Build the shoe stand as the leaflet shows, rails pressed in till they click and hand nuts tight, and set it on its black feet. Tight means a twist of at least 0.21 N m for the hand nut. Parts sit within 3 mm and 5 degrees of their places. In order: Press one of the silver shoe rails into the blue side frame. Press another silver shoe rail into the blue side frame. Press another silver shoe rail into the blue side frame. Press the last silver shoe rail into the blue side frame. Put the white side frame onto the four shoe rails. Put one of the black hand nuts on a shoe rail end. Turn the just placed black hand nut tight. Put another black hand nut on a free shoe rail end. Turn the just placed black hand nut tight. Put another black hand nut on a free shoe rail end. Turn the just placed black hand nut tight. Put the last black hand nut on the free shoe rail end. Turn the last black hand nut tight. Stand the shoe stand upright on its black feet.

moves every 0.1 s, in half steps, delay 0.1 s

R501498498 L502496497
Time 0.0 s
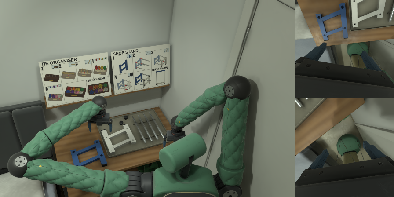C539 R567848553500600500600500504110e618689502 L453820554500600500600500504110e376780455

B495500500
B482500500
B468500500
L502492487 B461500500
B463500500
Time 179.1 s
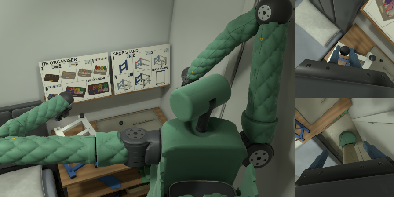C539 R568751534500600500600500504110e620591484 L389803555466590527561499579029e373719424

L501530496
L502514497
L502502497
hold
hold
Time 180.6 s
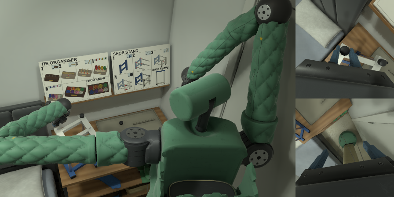C539 R568751534500600500600500504110e620591484 L388810554465590527561500579029e372719425

L503508500
L503508500498500499500
L504508498
L502506497
L502506497
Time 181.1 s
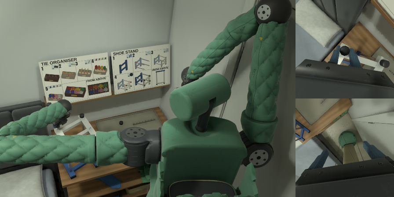C539 R568751535500600500600500504110e620591484 L388814554466590526561500579029e372720426

L502506497
L502506497
L502506497
L502506497
L504506498
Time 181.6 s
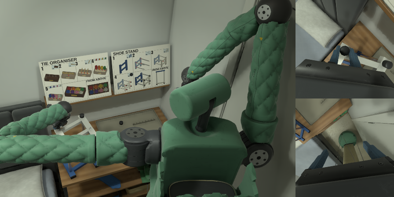C539 R568751535500600500600500504110e620591484 L388816554466590526561500579029e372720427

L504506498
L502506497
L502506497
L501506498
hold
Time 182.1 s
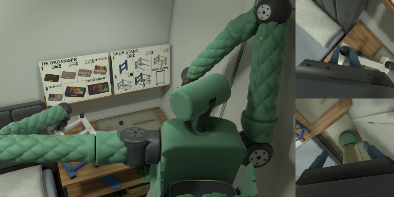C539 R568751535500600500600500504110e620591484 L388819554466590526561500579029e372720428

hold
hold
L501498498
hold
hold
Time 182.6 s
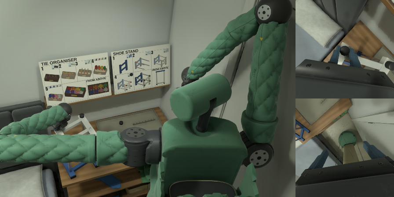C539 R568751535500600500600500504110e619591484 L388819554466590526561500579029e372720428

hold
L502496497
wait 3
L502496497500500500511
hold
hold
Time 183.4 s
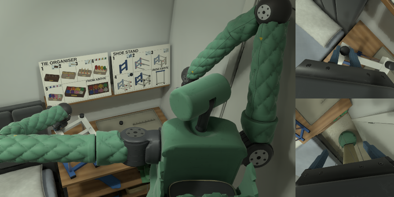C539 R568751535500600500600500504110e620591484 L388819554466590526561500579037e372720428

hold
L503496500
L503498500495500494500
L504502498488500483500
L504502498484500478500
L505498496481500476500
